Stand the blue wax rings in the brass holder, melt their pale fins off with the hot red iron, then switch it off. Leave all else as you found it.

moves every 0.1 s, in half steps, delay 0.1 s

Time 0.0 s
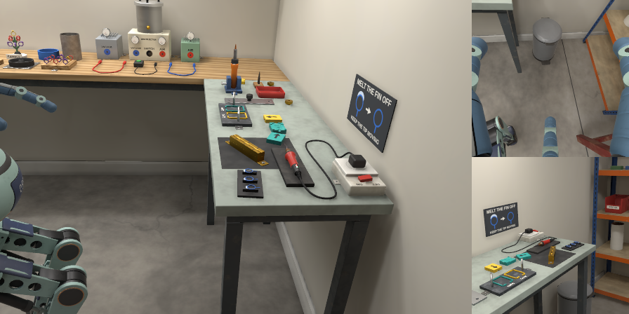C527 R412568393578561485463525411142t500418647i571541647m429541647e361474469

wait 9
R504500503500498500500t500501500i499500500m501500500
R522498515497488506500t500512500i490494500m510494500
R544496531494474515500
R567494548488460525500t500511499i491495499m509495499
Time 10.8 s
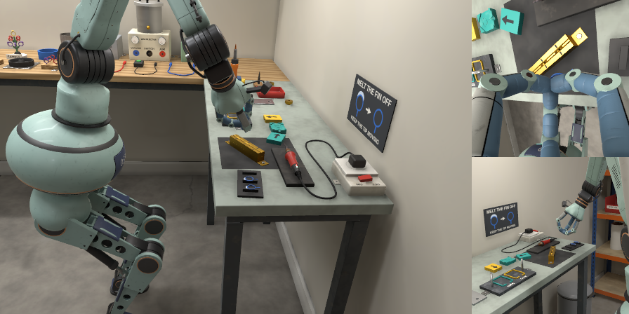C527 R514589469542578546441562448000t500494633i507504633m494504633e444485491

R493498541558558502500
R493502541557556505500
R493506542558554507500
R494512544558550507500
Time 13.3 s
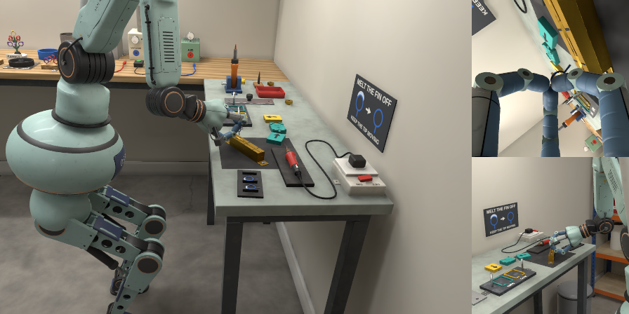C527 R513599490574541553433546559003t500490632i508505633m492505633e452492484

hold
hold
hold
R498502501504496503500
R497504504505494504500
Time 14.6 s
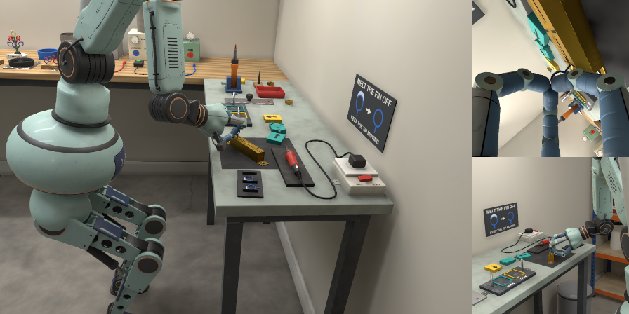C527 R512601491570541559428540557003t500490632i508505633m492505633e455495482

R502506495506500503500
R504504491512500509500
R506502490508500514500
R505502493502500517500
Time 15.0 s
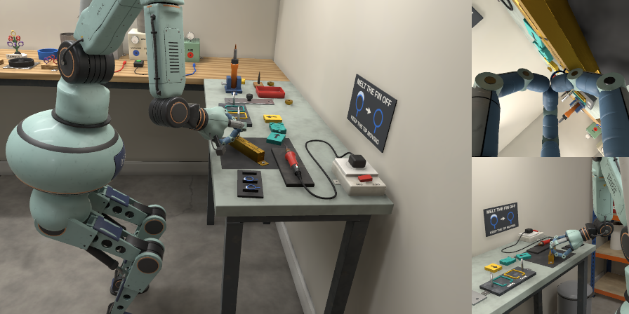C527 R512603490568540561427535559003t500490632i508505633m492505633e456496480

R504504498495500516500
R501504502492500514500
R500502500492500511500
R500502500493502508500
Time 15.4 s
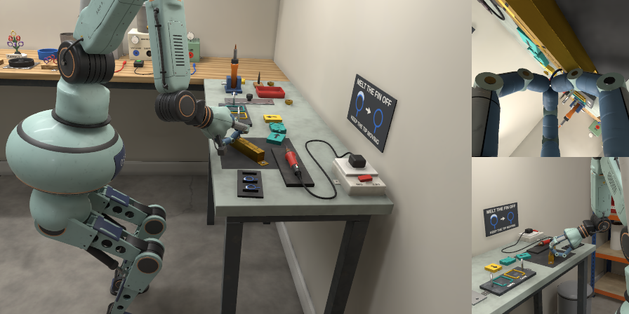C527 R513604489563549560423528558003t500490632i508505633m492505633e454494482

R500502500
R500500500497500504500
hold
R500500500500500500500
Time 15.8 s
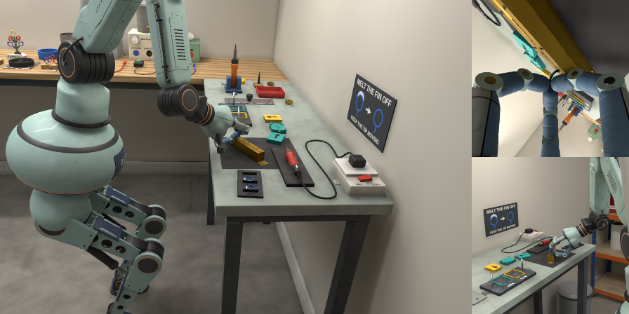C527 R513604489561554558423526558003t500490632i508505633m492505633e453492484

hold
Rt500496500i504502500m496502500
hold
hold
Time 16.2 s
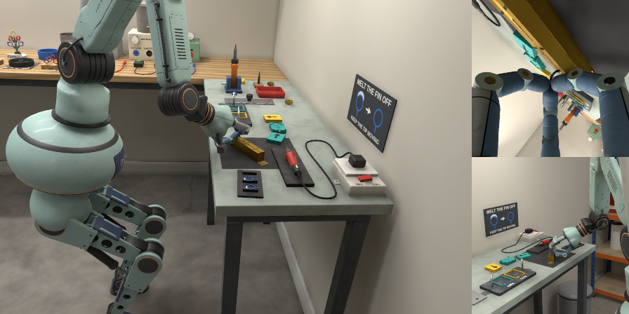C527 R513604489561554558423526558007t500488632i510506633m490506633e453492484

hold
hold
R497500499
R494498497
R491494491
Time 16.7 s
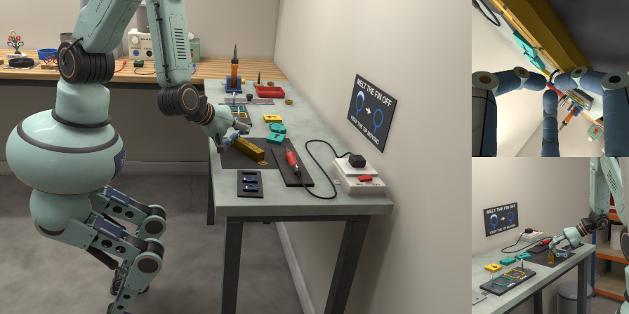C527 R512604489561554558422526558012t500486632i512507633m488507633e453492484

R488488491
R488480491
R491472491497498499500
R496466484485488493500
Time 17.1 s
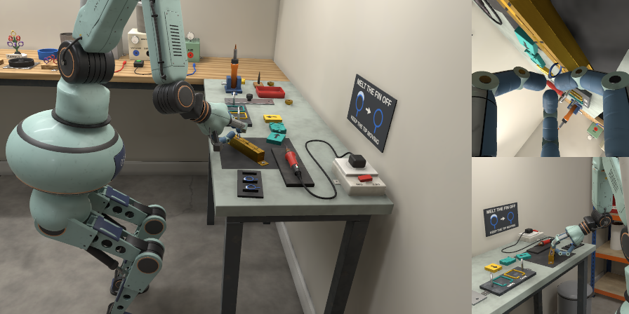C527 R510602487561554558423526558012t500486632i512507633m488507633e451490485

R501462472471476484500
R506462460456462478500
R509466454448454476500
R510474451445448478500
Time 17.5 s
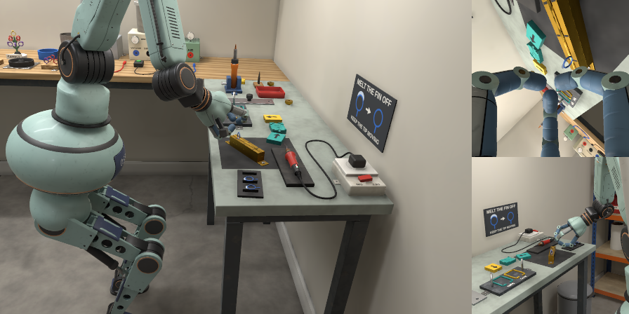C527 R510594481557560556418544536012t500486632i512507633m488507633e445486488

R509480450444444481500
R509486450443440483500
R509492454446440484500
R509494454448438488500
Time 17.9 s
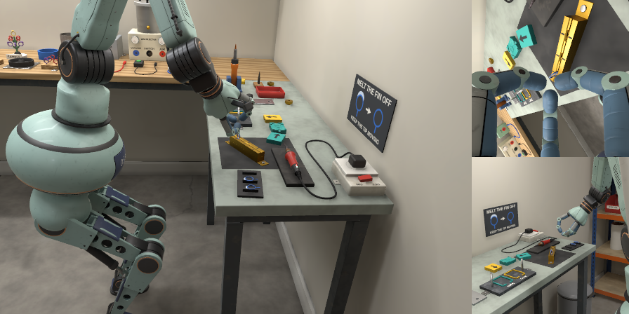C527 R511590470544575549423560478012t500486632i512507633m488507633e443485490

R507498455450438491500
R509502454451434493500
R510504456452434496500
R508508452453432498500
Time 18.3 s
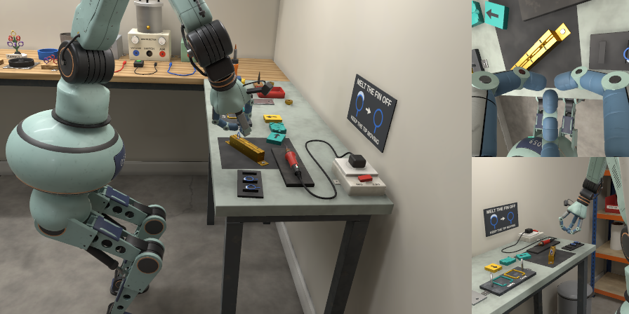C527 R513590458528590533457542420012t500486632i512507633m488507633e446486490

R508514452457430501500
R508520452460432506500
R508524452464434508500
R507528459471444509500
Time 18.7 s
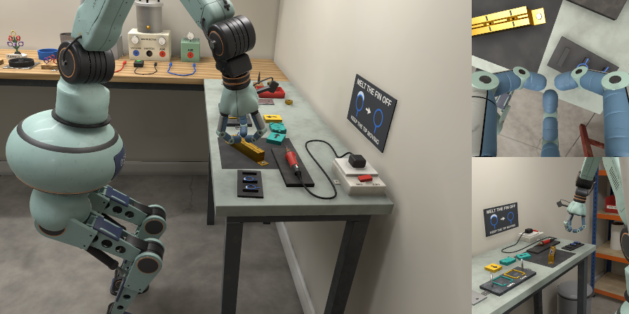C527 R514593448514598516500516401012t500486632i512507633m488507633e449488489

R508532464478454510500
R506532474484464509500
R503530480489472508500
R501516490
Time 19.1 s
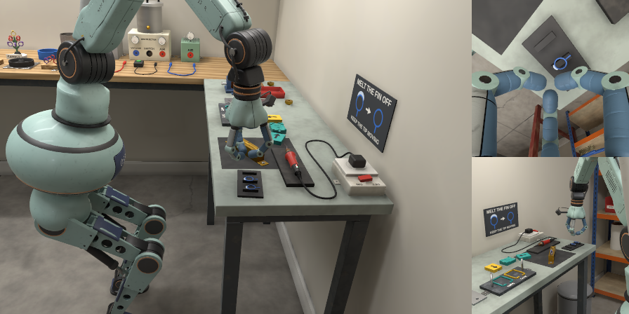C527 R515599439504600502536501407012t500486632i512507633m488507633e455493487

R499506498498496501500
hold
hold
R500520500500506500500
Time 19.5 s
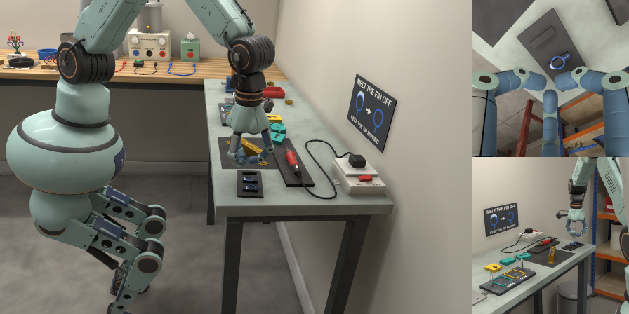C527 R515602438502600500542499409012t500486632i512507633m488507633e456494486

R500540500500510500500
R502544499500510500500
R500538500500508500500
R500528500
